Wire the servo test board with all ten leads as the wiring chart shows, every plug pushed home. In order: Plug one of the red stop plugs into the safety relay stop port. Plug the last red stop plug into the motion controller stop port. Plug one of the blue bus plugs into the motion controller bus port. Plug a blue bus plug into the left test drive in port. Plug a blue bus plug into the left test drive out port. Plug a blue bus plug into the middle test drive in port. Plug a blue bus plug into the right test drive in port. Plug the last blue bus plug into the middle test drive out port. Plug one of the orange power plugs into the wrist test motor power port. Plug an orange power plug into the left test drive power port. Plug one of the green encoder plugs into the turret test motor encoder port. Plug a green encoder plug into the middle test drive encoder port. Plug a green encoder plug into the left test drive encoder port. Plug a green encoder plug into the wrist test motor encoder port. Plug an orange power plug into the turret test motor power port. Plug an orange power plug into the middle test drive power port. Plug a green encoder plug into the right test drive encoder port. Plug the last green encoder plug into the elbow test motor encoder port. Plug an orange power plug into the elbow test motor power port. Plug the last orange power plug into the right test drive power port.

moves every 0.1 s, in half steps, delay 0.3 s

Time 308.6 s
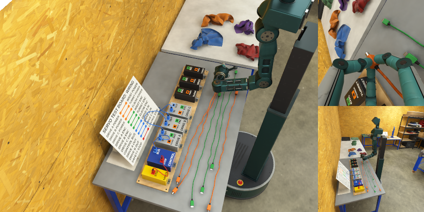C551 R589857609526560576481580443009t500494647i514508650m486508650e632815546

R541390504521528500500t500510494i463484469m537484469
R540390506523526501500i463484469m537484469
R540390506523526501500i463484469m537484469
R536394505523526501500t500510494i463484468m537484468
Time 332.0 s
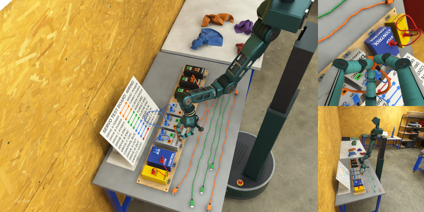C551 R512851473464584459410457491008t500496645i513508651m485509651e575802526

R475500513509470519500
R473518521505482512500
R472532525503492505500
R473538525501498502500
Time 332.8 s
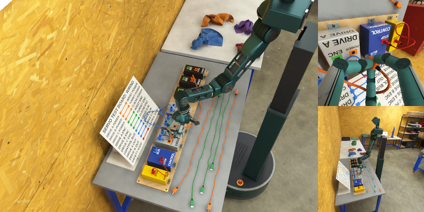C551 R502852478461578451437439452008t500496645i513508651m485509651e572800526

R494512506
hold
R500500500
hold
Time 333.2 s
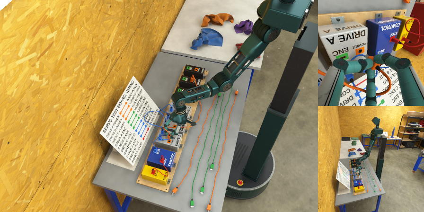C551 R498858481461578451437439453008t500496645i513508651m485509651e570799527

hold
R502504501502500499500
R502510499503498497500
R503514497
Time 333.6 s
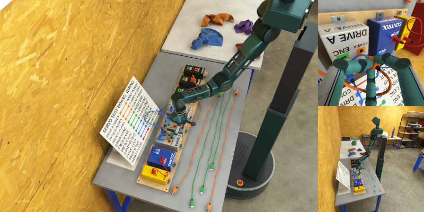C551 R498859481460578452437439453008t500496645i513508651m485509651e570799527

R502514499501498498500
R502516499
R500512500
R500512500
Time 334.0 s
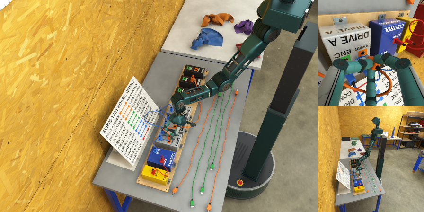C551 R498861481462579452436440451008t500496645i513508651m485509651e569798527

R499508502
R498506501
R495502503
R490498505
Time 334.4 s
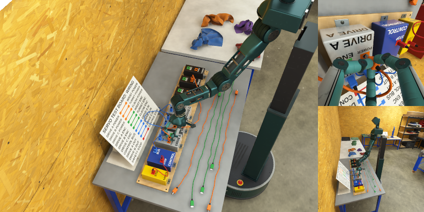C551 R498864481463580452436441451008t500496645i513508651m485509651e569798526

R486498510
R484500512
R484500512
R483500509
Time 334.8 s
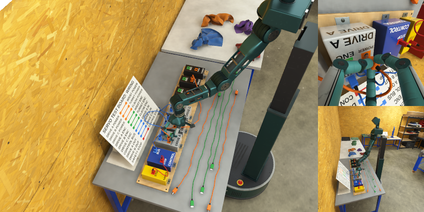C551 R497864482463580452436441451008t500496645i513508651m485509651e567797526

R483498507
R489500507
R494498505
R502498499
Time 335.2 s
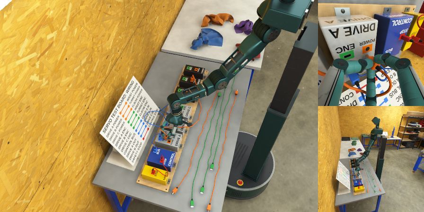C551 R493864484463579452436441451008t500496645i513508651m485509651e564794527

R508496494
R516496490
R520492489
R520486489
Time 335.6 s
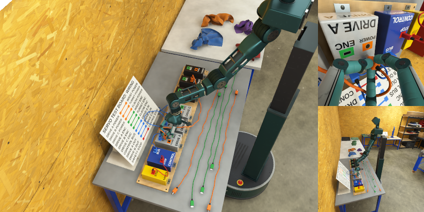C551 R493864484463580452436441451008t500496645i513508651m485509651e563793527

R517480491
R513480491
R510484495
hold
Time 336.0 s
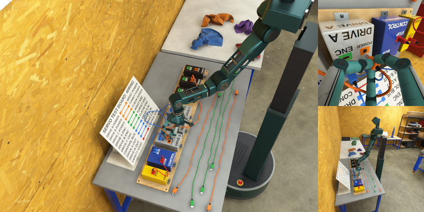C551 R496862482462580452436441451008t500496645i513508651m485509651e567796527

R502498501
hold
hold
R500502500
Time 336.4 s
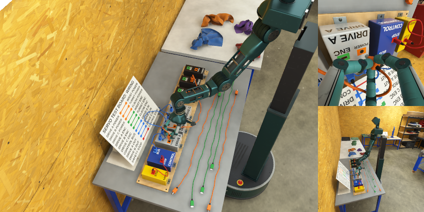C551 R498859481463580452436441451008t500496645i513508651m485509651e569798527

R498506499
R498512499
R500518500
R499518502502500501500
R499516502
R498514499
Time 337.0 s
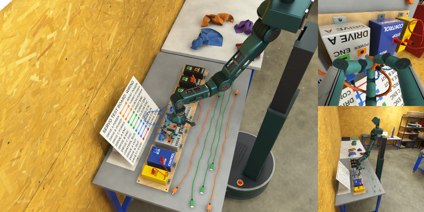C551 R498860481463580452436441451008t500496645i513508651m485509651e568798526

R500512500
R500508500
R500506500
hold
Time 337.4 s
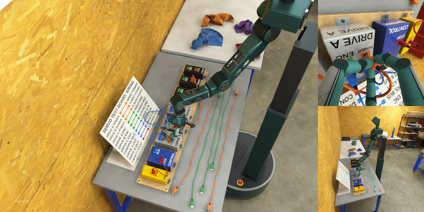C551 R498864481463580453436441450008t500496645i513508651m485509651e568797526

hold
R500506500t500516489i462478466m538478466
R500508500t500519487i460477462m541477462
R500514500t500519486i460477461m541476461
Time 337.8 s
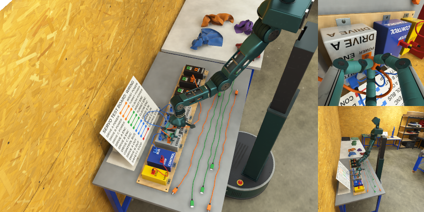C551 R498865481462580453437441450008t500496645i513508651m485509651e568797526

R498520499m541476460
R497524497
R497524497500502500500
R497526497
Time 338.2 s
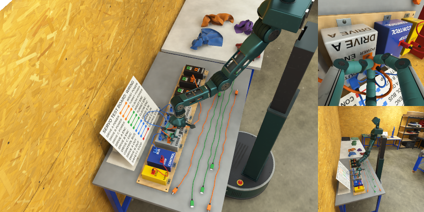C551 R498866482462580453437441450007t500497644i513507651m485509651e567797526

R497526497501500498500
R495522496
hold
hold
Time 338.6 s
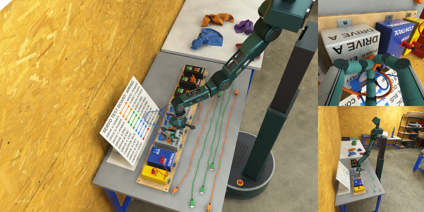C551 R498868482461579453437440451007t500498644i512507650m485509651e567796526

R497510497t500513491i467481473m534480473
R498500499t500505497i487493493m513492493
R500500500t500499500i500500501m500500501
Ri501500500m499500500
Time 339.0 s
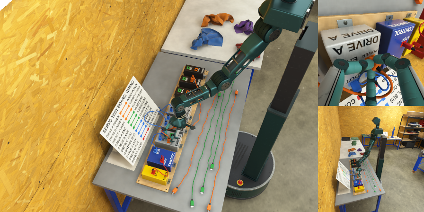C551 R498868482461579452437440451007t500498644i512507651m485509651e567796526

Rt500498500i501500500m499501500
R500500500t500498500i501501499m499501499
R499494502t500496500i502501499m497501499
R503488505i503501499
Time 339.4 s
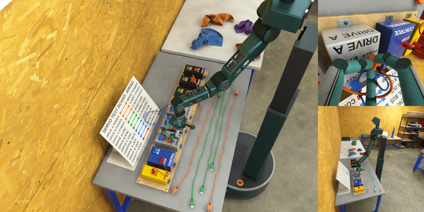C551 R498868482462580453437440451011t500496644i515508652m483510652e568797526

R507478511
R510468514m501500500
R512464514t500494504i502501501m500500501
R511464512t500489506i502501501
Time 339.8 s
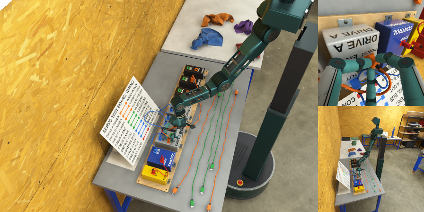C551 R498866482462580453436441451017t500492644i517510651m480511651e568798527

R510474509t500488506i503502501m499501500
R505484506t500491504i502501501m499501500
R503494503t500494503
hold
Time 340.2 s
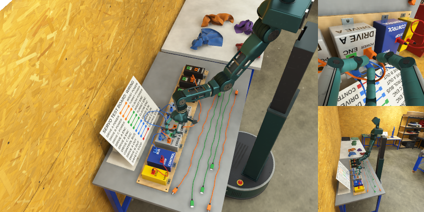C551 R501859485462580453437440451024t500484649i519511651m480512652e572801529

hold
Rt500499500
R499498502
R505490504
R512482508499498502500
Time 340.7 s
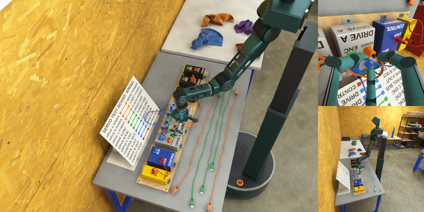C551 R501857486462580453436441451031t500476652i521512652m479512652e573802530

R524472505500498506500
R534466500500498506500
R541472488
R540484479499500498500
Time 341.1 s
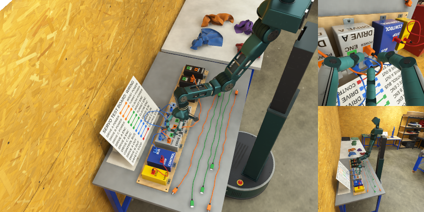C551 R503855487462579452438440450032t500476652i521512652m479512652e574803530

R530500476499502496500
R519510479500502494500
R510510488
hold
